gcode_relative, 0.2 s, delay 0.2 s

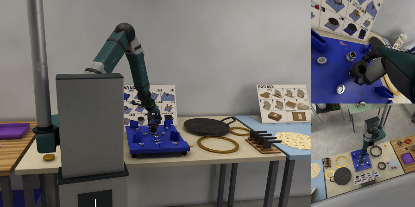R 352 -390 917, 0 0 -100, 58 -82 0, 48, tips 15 13 125, 24 75 125, 7 76 125. Base. Camera -1115 62 1464, 92 -29 -26, -29 -96 3

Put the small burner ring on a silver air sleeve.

G91 G1 X0.1 Y-0.2 Z-3.7 A0.0 B0.0 C0.0 S33.0
